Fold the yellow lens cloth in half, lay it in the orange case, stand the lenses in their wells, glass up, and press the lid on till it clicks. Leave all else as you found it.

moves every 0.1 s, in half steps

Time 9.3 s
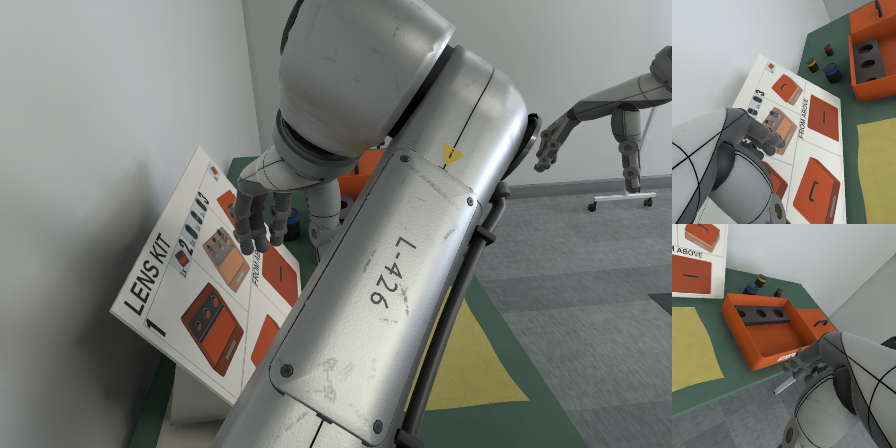C529 R589559388500600500437500577104t509490633i525612635m507613635r489613631e681537400 L489558335500600500563500423104t509510633i525388635m506387635r489387631e485552240

R501498498 L501498498
B500498501
B502493505
B504487510
B506480516
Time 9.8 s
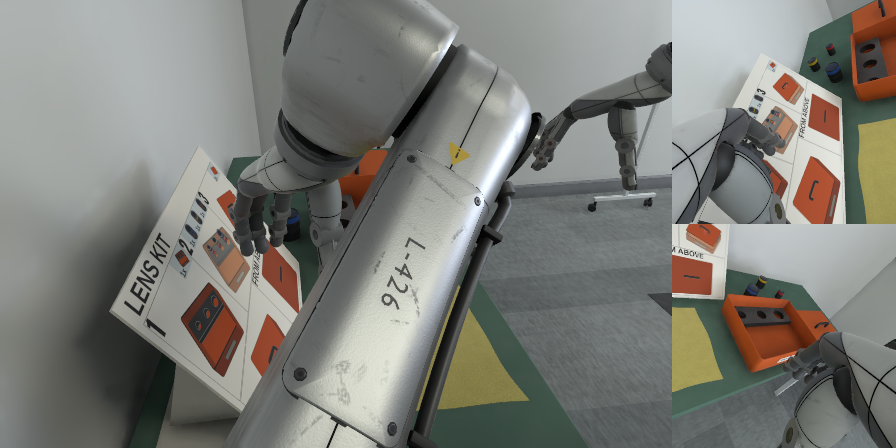C529 R588559390500600500435500576104t509490633i525612635m507613635r489613631e680537403 L489558335500600500565500424104t509510633i525388635m506387635r489387631e487552240

B507472521
B509466526
B511460530
B513454534
B515449538
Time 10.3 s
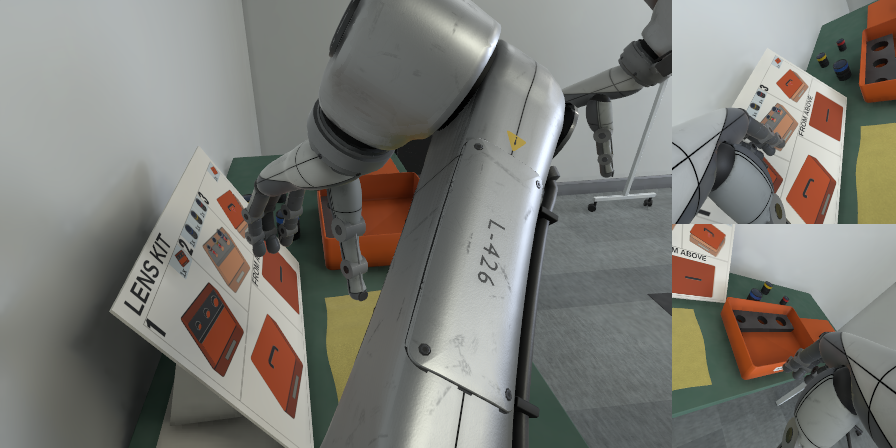C529 R586559402500600500427500569104t509490633i525612635m507613635r489613631e677537423 L493558336500600500573500431104t509510633i525388635m506387635r489387631e500552241

B517445542
B518441546
B519437548
B520434550
B521432552
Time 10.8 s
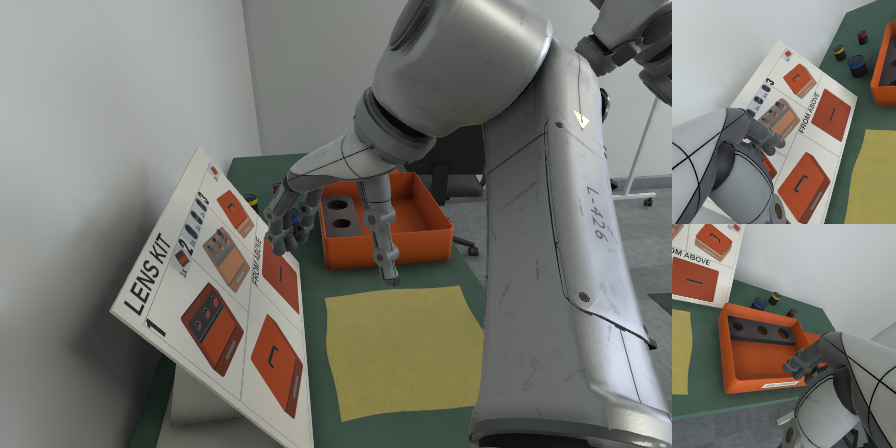C529 R579559420500600500416500555104t509490633i525612635m507613635r489613631e665537455 L500558339500600500584500445104t509510633i525388635m506387635r489387631e522552247

B522430554
B522429554
B522429554
B522429554
B521430553
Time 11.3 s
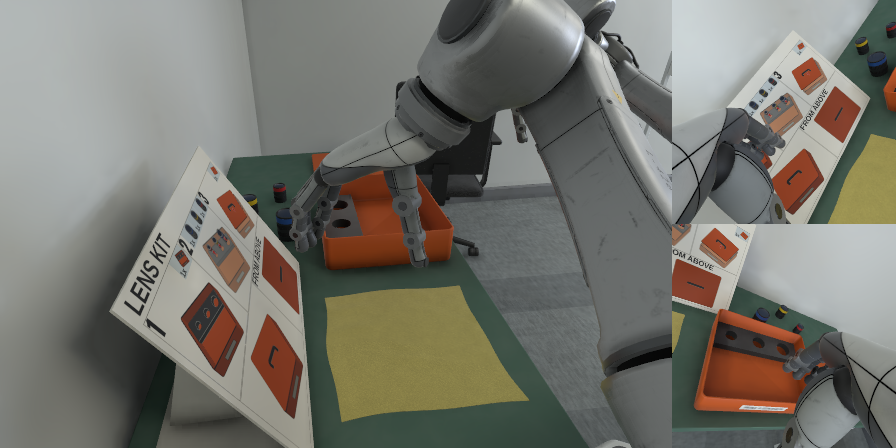C529 R568559439500600500407500537104t509490633i525612635m507613635r489613631e645537490 L506558344500600500593500463104t509510633i525388635m506387635r489387631e546552258

B521432552
B520435550
B519438548
B518442544
B516445541
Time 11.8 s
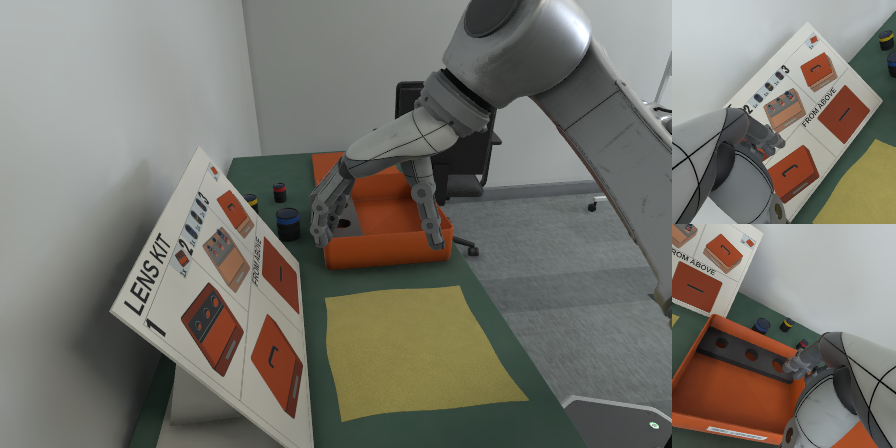C529 R555559454500600500402500520104t509490633i525612635m507613635r489613631e621537518 L511558349500600500598500480104t509510633i525388635m506387635r489387631e566552271

B514450538
B513456534
B511462529
B509467525
B507474520
